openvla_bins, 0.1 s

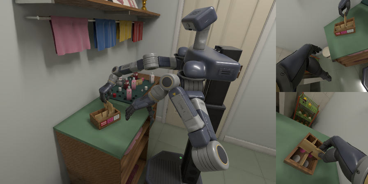R -240 69 1026, -10 91 41, -68 24 -70, 0, tips 16 40 124, 23 55 125, 6 54 126, -10 43 56, -22 42 51. L 12 124 676, -4 89 45, 98 12 -15, 96, tips 15 12 123, 21 -106 124, 4 -106 125, -13 -107 122, -28 -104 102. Base. Camera 678, 4 -89 -45

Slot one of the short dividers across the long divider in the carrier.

128 130 129 128 128 128 0 128 128 128 128 128 128 128 128 128 128 128 128 128 128 128 128 128 128 128 128 128 255 128 128 128 128 128 128 128 128 128 128 128 128 128 128 128 128 128 128
